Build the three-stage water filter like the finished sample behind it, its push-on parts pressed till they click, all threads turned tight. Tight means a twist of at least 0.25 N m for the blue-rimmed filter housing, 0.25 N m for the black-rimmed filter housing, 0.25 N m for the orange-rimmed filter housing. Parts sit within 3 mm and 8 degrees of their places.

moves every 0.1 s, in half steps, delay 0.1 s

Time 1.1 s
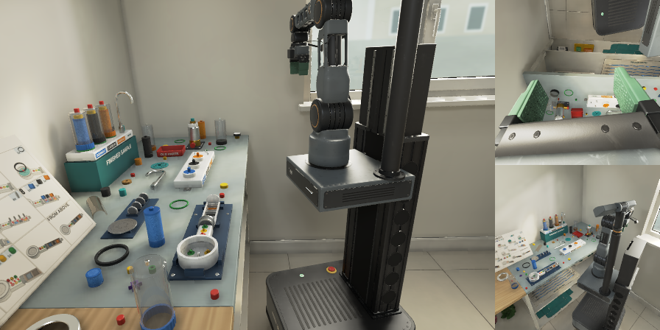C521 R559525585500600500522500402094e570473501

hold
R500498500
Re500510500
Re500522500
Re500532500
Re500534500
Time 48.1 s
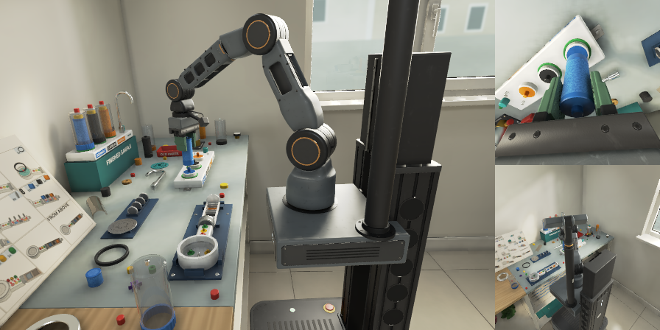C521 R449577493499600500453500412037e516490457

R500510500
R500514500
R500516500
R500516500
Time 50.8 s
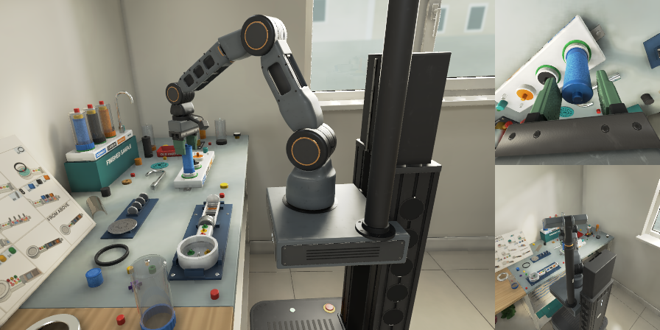C521 R448577493499600500453500412051e516491457

R412466459499542516500
R404506457496560521500
R406526458492566524500
R414530460487568525500
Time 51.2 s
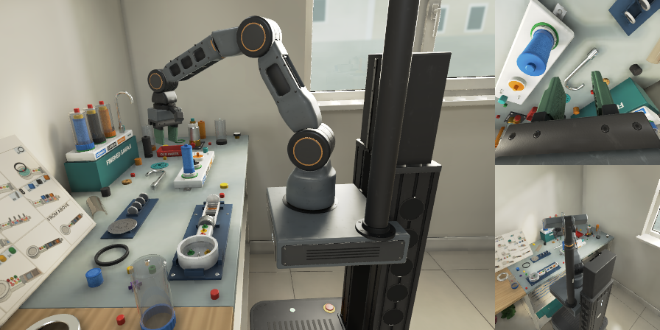C521 R431569485490599501431494428039e511492455

R421528465483568523500
R424528467481566523500
R429528467479566522500
R433526468475566522500
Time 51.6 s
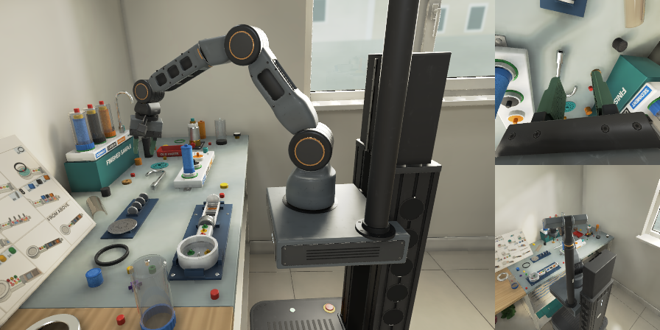C521 R415575478474597499408475469039e503497454

R432526469472564522500
R432526469468564520500
R432524469467562519500
R432524469465560518500
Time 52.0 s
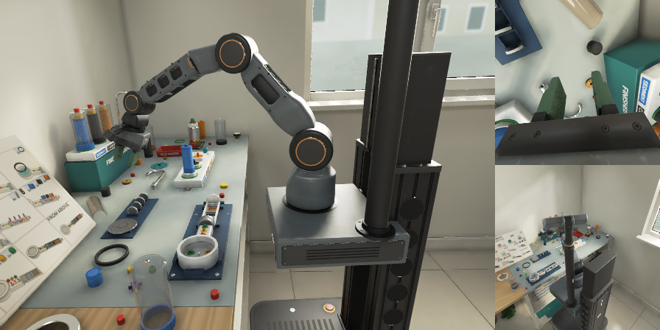C521 R401580471460591497410461518039e497502454

R432526469461560518500
R432526469459558517500
R429526467457556516500
R426526463454554516500
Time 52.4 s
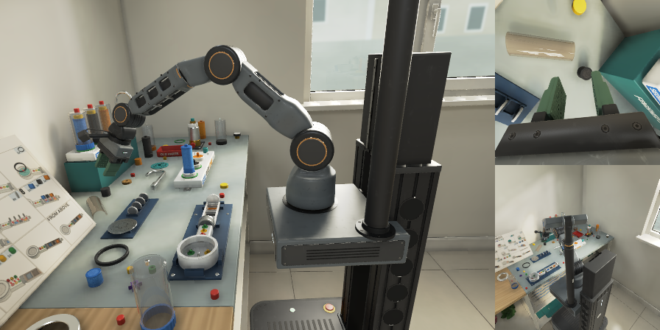C521 R386585464447585493432463563039e489508453

R422530463451552514500
R419534464450550511500
R417542462453544511500
R425546465461532509500
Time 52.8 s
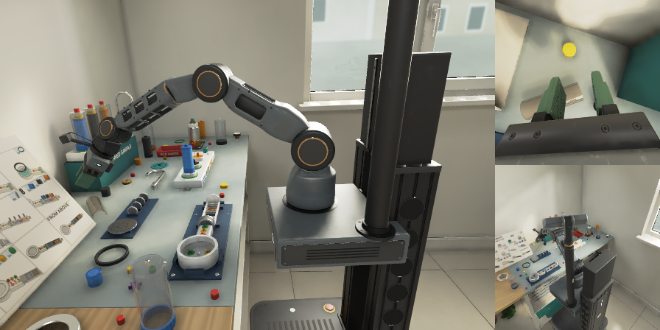C521 R370591457436576488465485592039e480520451

R443542471478516505500
R464532482
R484516492
hold
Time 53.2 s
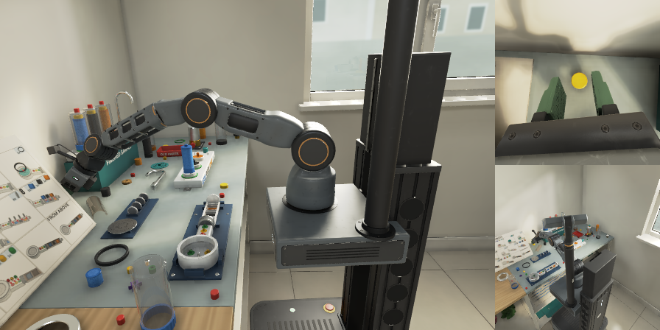C521 R358599451431571485479501598039e472535449

hold
hold
R493514500
R484528499501498503500
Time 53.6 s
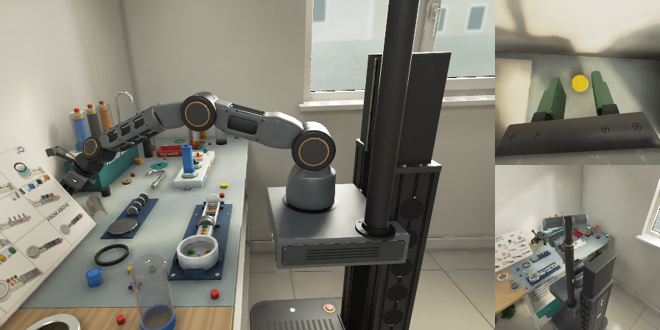C521 R358600450431571485479500598039e472537449

R480534497
R483526497
R490512496
hold
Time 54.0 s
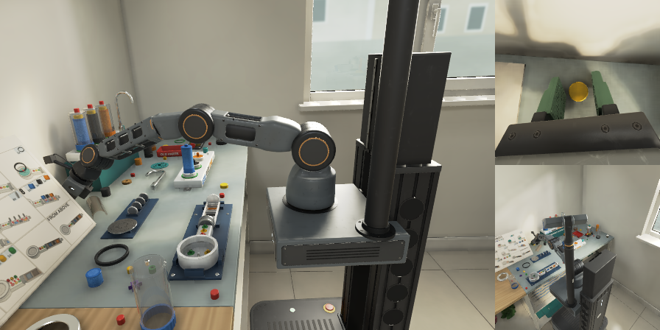C521 R354606450431570484478500598039e469545449

R500500500
R500500500500500500478
hold
hold
hold
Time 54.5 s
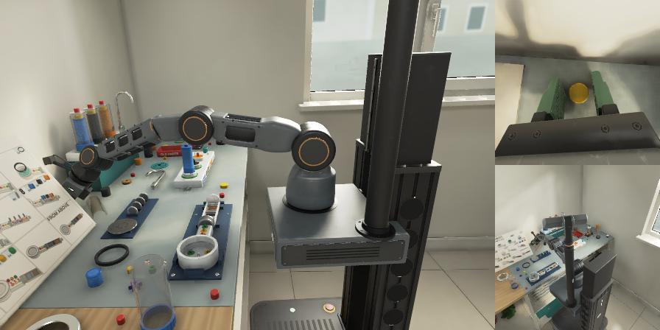C521 R354606450431570485478500598036e469546449

hold
hold
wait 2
R515478507500502500500
R534454517
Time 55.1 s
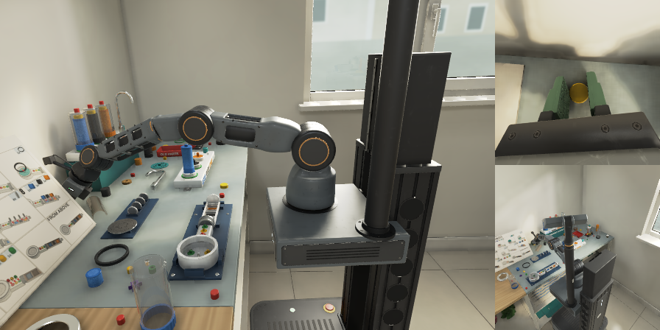C521 R354606450431570485478500598027e469546449

R565436529
R587440538501502498500
R605442547
R616444549499500497500
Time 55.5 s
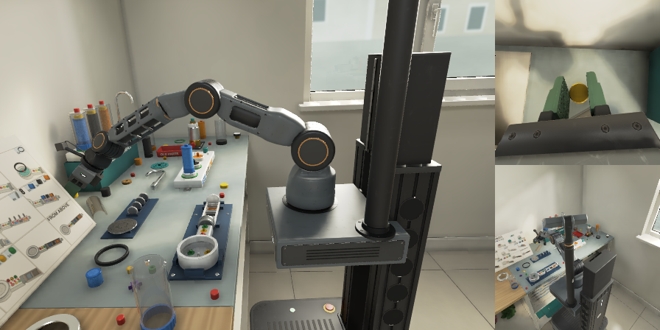C521 R365595455430570486480500598027e477525451

R619446551
R619446551
R618446553
R620446554501500498500
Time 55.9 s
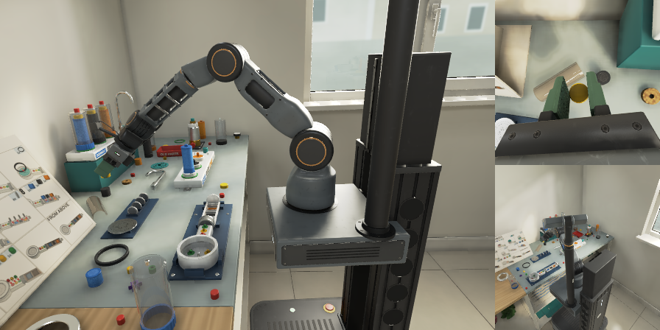C521 R389584465431570486480500598027e494504454

R619446551
R617446550501502498500
R618446553498506499500
R618446553498508499500
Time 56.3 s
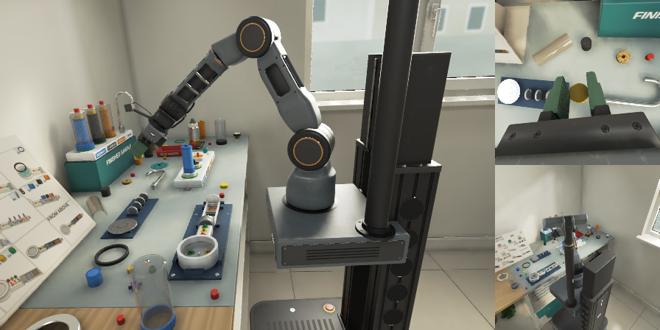C521 R414572475431571487481499598027e514491454

R618448553500508500500
R618454553501510498500
R610476550501514498500
R596502546500514500500
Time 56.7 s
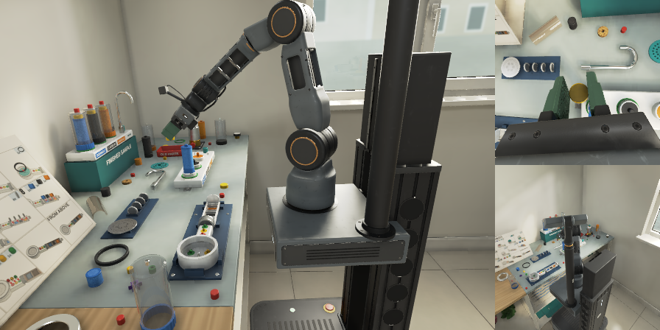C521 R438561486429570491487500599027e534484449

R570520535500512500500
R546528524498510499500
R521520511
hold
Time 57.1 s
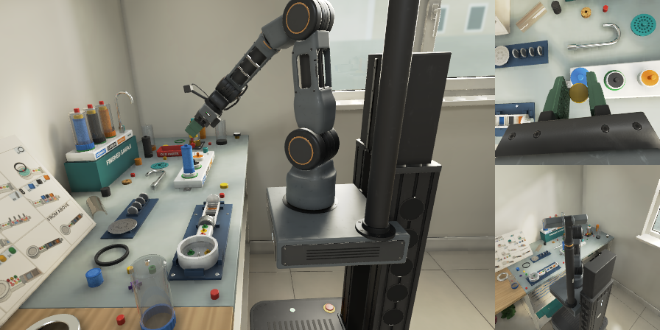C521 R454563493429570497495500600027e542483445

hold
R499500502
R497500501
R487500499
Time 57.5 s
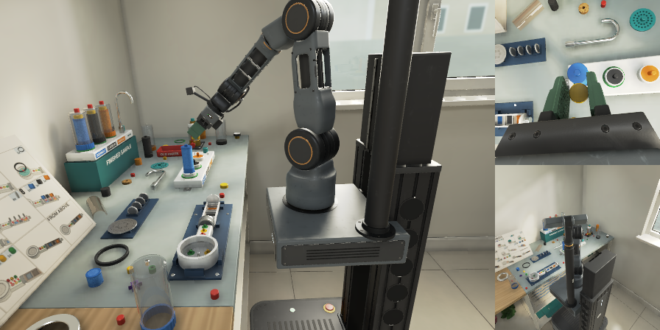C521 R455565494429570497496500600027e541483445

R473500497
R466500498
R466502498
R473500497
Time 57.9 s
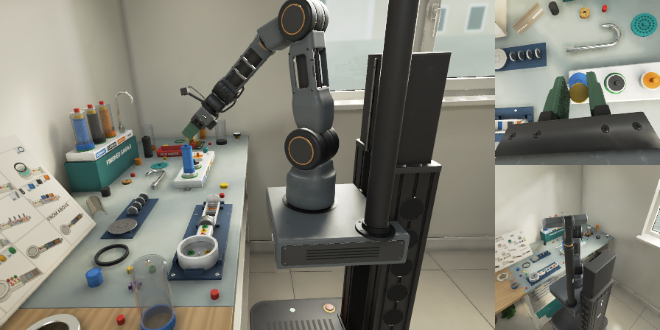C521 R449565493429570497496500600027e539484447

R482500498
R491502499
R498508499
R500516500
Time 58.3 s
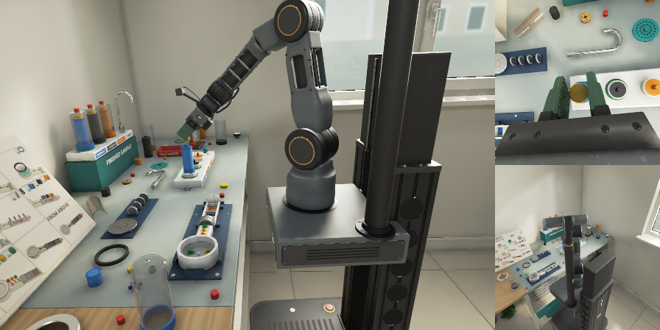C521 R446565493429570497496500600027e537484449

R502520501
R502520501
R500516500
R500514500
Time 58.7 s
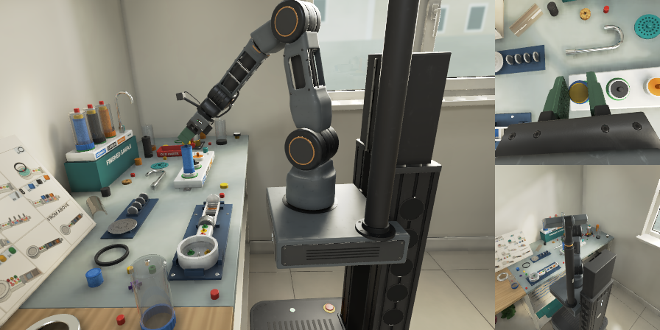C521 R446569493429570497496500600027e535484450

R500514500
hold
hold
hold
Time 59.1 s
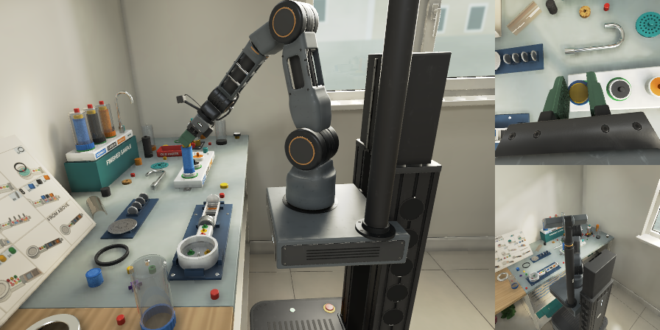C521 R446571493429570497496500600027e534485451

R500502500500500500514
hold
hold
hold
hold
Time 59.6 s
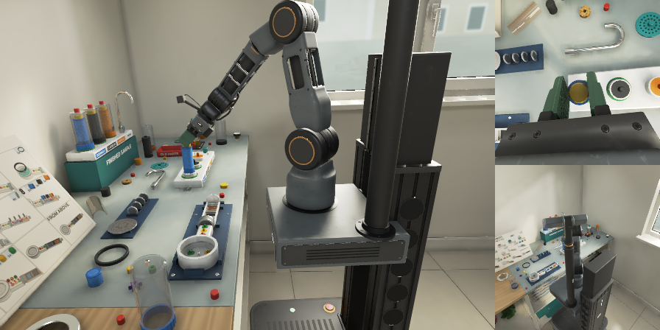C521 R446571493429570497496500600032e534485451

hold
R499496497500500500538
R501478484500498500500
R505460465503492499500
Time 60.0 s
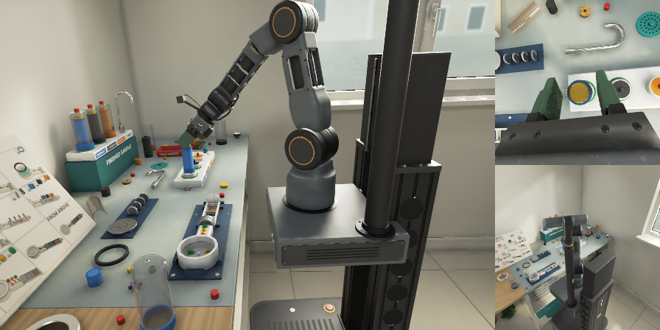C521 R446571492429570497496500600054e534485451

R510464431514472497500
R515482401524454492500
R516494392530442490500
R518500396533440492500
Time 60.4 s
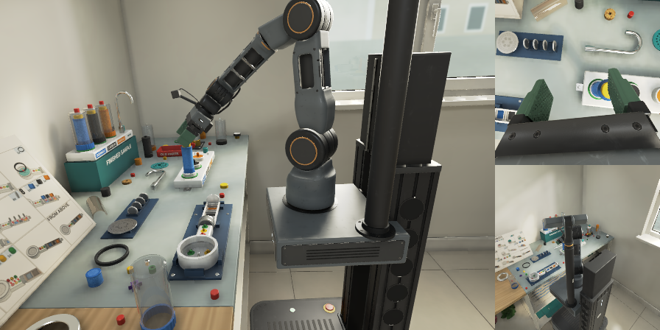C521 R449565477433574490473489596079e541483444

R517504405533438492500
R515504408532438494500
R514504414531436496500
R515504420531436496500
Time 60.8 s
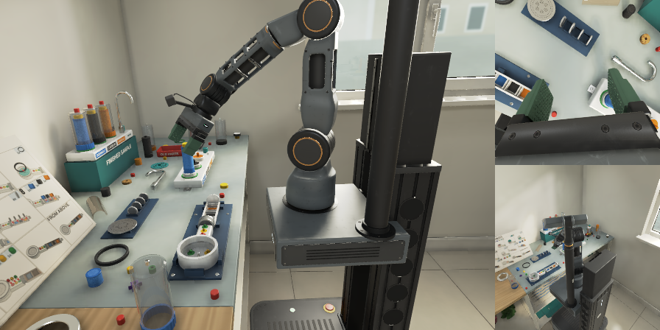C521 R452565457444580481435471571079e548483440

R514504421530436497500
R513504423527438498500
R513502426527436498500
R515502427526436500500
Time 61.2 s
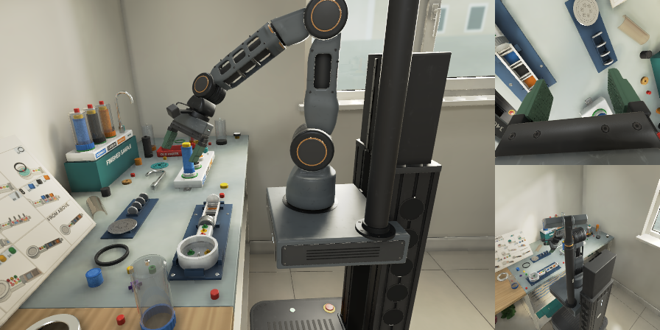C521 R455566441455586475412462527079e551483440

R514502429525436501500
R513504430525436501500
R513504430523434500500
R513502430523434500500
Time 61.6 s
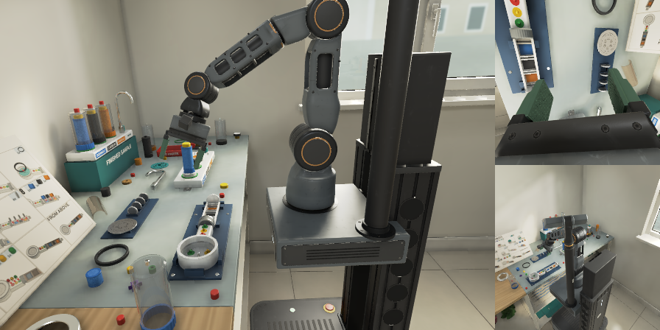C521 R458567426467591474411461477079e550483441

R512502432522434502500
R512502432521434501500
R512504432521434501500
R513502430520434503500
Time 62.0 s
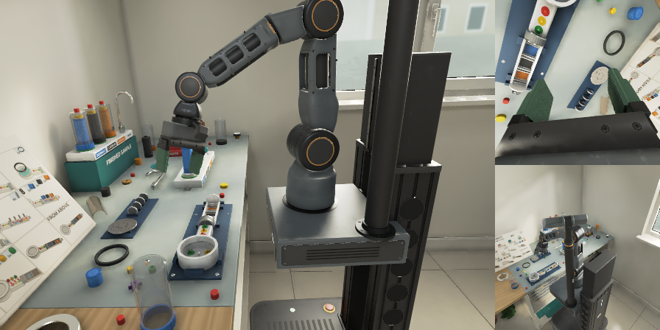C521 R460567412479595476433468433079e546483441

R513502430518434502500
R513502430516434501500
R512502427516434501500
R513502426516434501500
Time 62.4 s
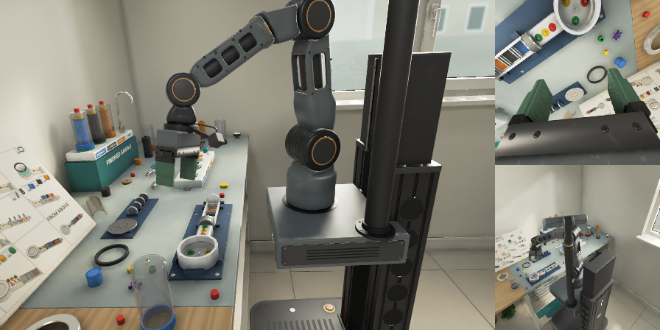C521 R463568398488597481473478406079e540483439

R513502426516432501500
R513504423516432501500
R513502419514432500500
R515502415514434500500
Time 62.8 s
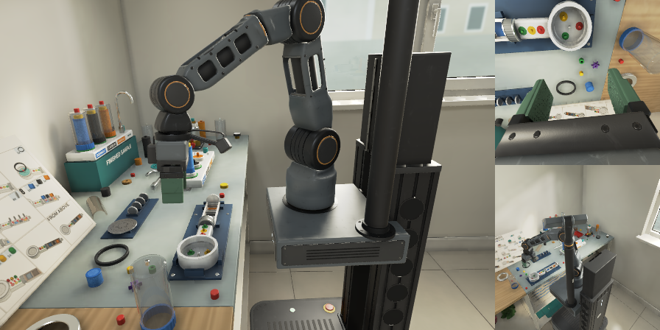C521 R465568382495599489521490403079e533485433

R514504410514432500500
R514508405513434499500
R514518405511442497500
R515528412508454498500
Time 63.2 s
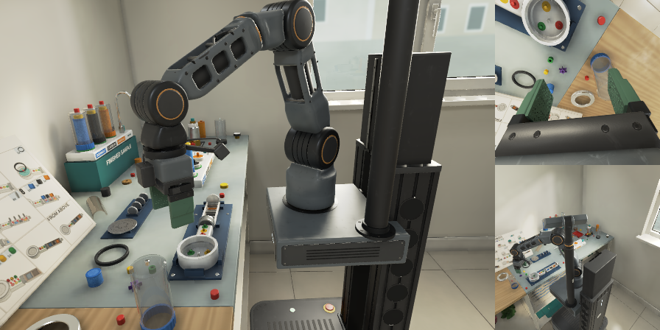C521 R468570363499600498564499423079e525488422

R512534432503470499500
R507530455500484500500
R501516479
R500506493
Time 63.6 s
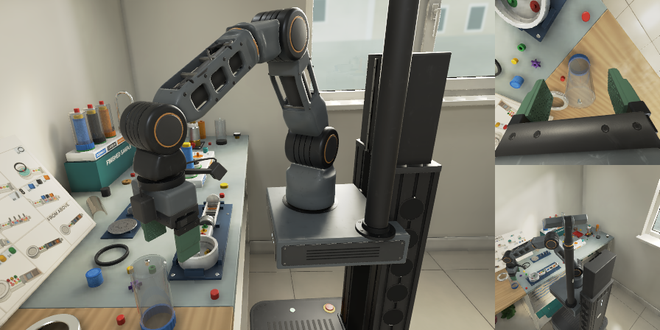C521 R470576350500600501578501437079e520494411

hold
hold
R489504498
R478512493
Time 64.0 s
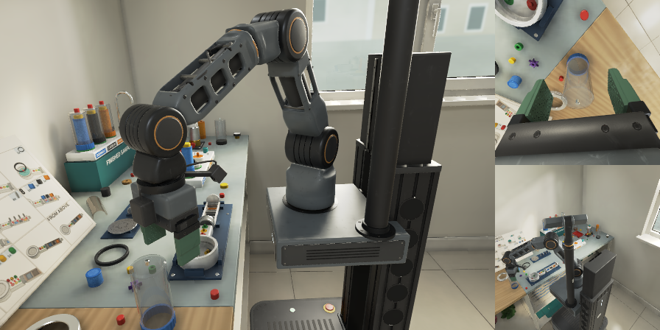C521 R470576350500600501578501437079e520494410

R472524485
R474532477
R479534477
R482530479
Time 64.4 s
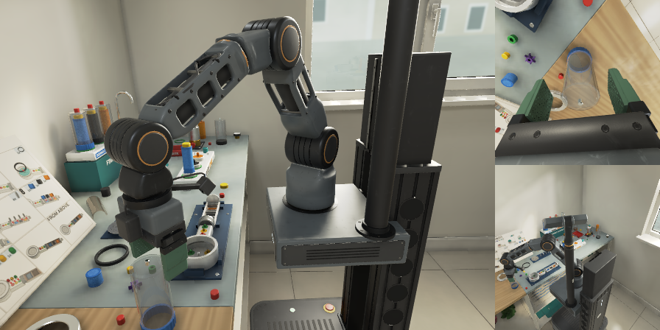C521 R465581346500600501577500437079e516498406

R486522484
R491516487
R495508492
R498504499498500499500
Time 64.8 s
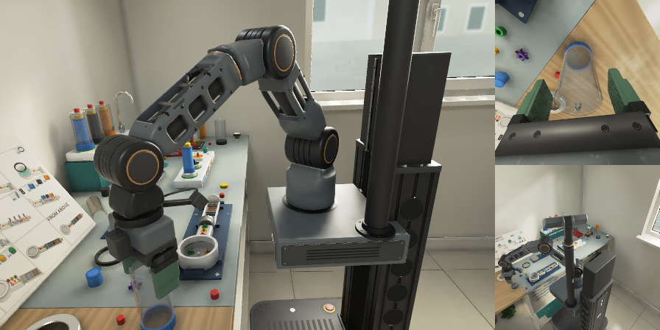C521 R462586343500600501577500437079e513502402

R500500500
R500500500500500500466
hold
hold
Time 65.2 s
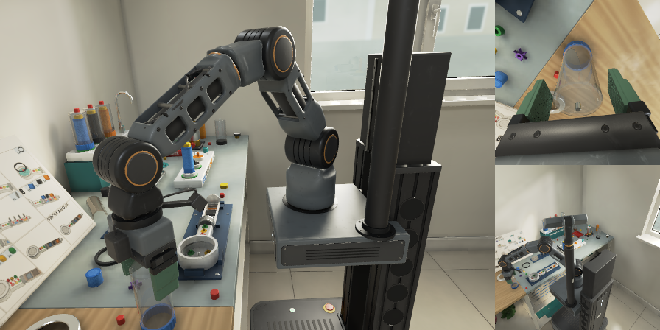C521 R462586343500600500577500437079e512502402

hold
hold
hold
hold
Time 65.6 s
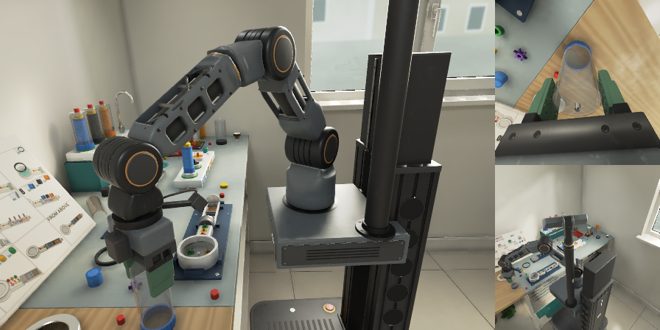C521 R462586343500600500577500437055e512502402

hold
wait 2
R499478516500502500500
R496454537500506500500
R493438571500508500500
